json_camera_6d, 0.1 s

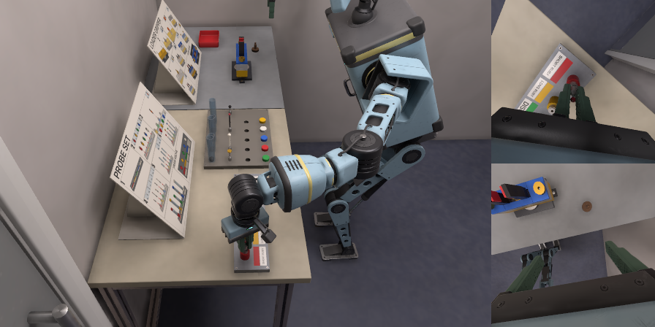R 109 -675 1697, 0 71 71, -2 -70 71, 110. L -2 218 1031, -1 71 70, -89 32 -33, 11. Base. Camera 935, 0 -71 -70
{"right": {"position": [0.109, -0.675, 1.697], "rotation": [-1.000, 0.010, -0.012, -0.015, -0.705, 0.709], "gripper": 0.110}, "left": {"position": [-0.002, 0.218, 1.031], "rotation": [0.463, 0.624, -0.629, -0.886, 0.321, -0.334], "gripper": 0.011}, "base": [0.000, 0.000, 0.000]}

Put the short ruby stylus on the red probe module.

{"right": {"position": [0.109, -0.675, 1.697], "rotation": [-1.000, 0.010, -0.012, -0.015, -0.705, 0.709], "gripper": 0.110}, "left": {"position": [-0.002, 0.218, 1.031], "rotation": [-0.025, 0.703, -0.710, -1.000, -0.020, 0.015], "gripper": 0.000}, "base": [0.000, 0.000, 0.000]}
